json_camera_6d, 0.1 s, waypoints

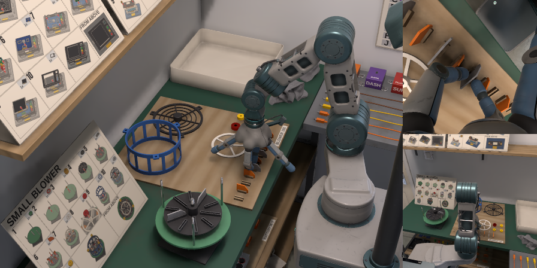R 157 89 1957, 2 77 64, -36 60 -72, 13, tips 0 -16 157, 124 0 138, 0 16 158, -124 0 138. Base. Camera 2218, -2 -77 -64
{"arm": {"position": [0.157, 0.089, 1.957], "rotation": [0.932, 0.216, -0.290, -0.361, 0.598, -0.716], "gripper": 0.013, "thumb": [0.000, -0.016, 0.157], "index": [0.124, 0.000, 0.138], "middle": [0.000, 0.016, 0.158], "ring": [-0.124, 0.000, 0.138]}, "base": [0.000, 0.000, 0.000]}

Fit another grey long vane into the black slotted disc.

{"arm": {"position": [0.157, 0.089, 1.956], "rotation": [0.935, 0.212, -0.283, -0.353, 0.610, -0.709], "gripper": 0.003, "thumb": [0.000, -0.012, 0.158], "index": [0.123, 0.000, 0.139], "middle": [0.000, 0.010, 0.158], "ring": [-0.124, 0.000, 0.138]}, "base": [0.000, 0.000, 0.000]}
